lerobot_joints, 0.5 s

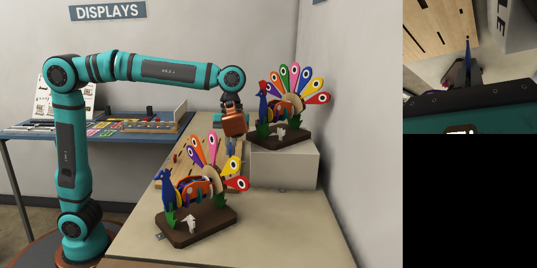R joints 22 2 96 -15 83 93, 611 -288 983, -11 -23 -97, 92 -40 0, 6. Camera 332 -1068 1351, 22 91 -35, 97 -24 -4
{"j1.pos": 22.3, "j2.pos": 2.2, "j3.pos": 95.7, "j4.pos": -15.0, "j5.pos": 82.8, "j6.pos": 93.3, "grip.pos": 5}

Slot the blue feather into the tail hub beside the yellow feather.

{"j1.pos": 25.3, "j2.pos": -5.1, "j3.pos": 92.5, "j4.pos": -10.2, "j5.pos": 91.8, "j6.pos": 83.1, "grip.pos": 0}
